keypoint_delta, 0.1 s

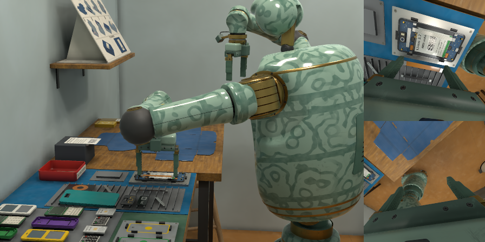R 204 255 1849, 0 100 0, 52 0 85, 110. L -72 504 1474, 0 100 0, 100 0 -9, 101. Base. Camera 548, 0 23 97, 100 -1 0

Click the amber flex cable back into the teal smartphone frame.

R500500500 L508503527493500501509499500 B500500500
